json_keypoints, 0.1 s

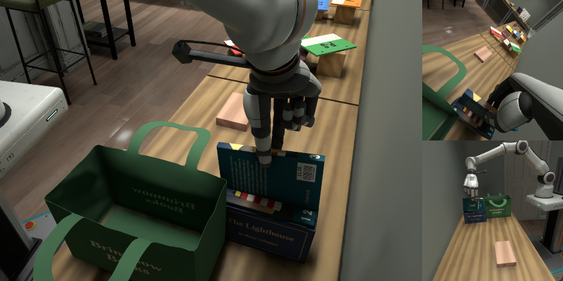R 734 -29 234, 10 -20 -97, 13 97 -19, 11, tips 21 52 176, 33 85 178, 9 84 177, -14 62 79, -31 59 72. Base. Camera 728 -477 631, -16 75 -65, 98 21 0
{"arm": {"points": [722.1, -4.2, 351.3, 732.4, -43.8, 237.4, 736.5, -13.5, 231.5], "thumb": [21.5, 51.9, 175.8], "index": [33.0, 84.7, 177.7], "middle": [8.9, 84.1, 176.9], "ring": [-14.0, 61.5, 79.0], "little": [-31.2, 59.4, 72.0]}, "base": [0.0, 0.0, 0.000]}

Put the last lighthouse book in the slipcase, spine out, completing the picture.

{"arm": {"points": [716.3, -3.6, 350.4, 727.5, -37.9, 235.5, 730.2, -18.5, 231.7], "thumb": [23.5, 79.9, 164.8], "index": [30.3, 67.7, 171.0], "middle": [7.9, 68.1, 168.9], "ring": [-14.2, 61.9, 78.7], "little": [-30.6, 59.3, 72.0]}, "base": [0.0, 0.1, 0.000]}
